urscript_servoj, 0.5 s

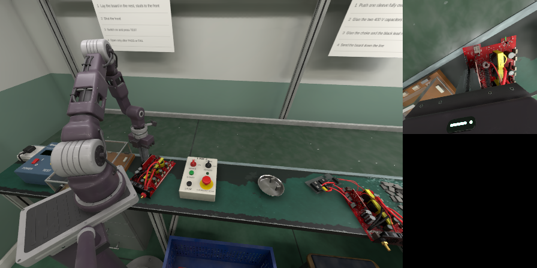R joints -60 55 -3 119 27 13 3, 297 238 800, -9 -4 -100, 47 -88 0, 6. Camera 164 -392 1400, 49 62 -61, 79 -62 0
servoj([-1.0421, 0.9518, -0.0586, 2.0774, 0.4689, 0.2218, 0.0477])
rq_move(242)

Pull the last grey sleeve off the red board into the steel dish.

servoj([-1.0526, 0.9301, -0.0275, 2.1630, 0.5424, 0.0667, -0.0082])
rq_move(255)
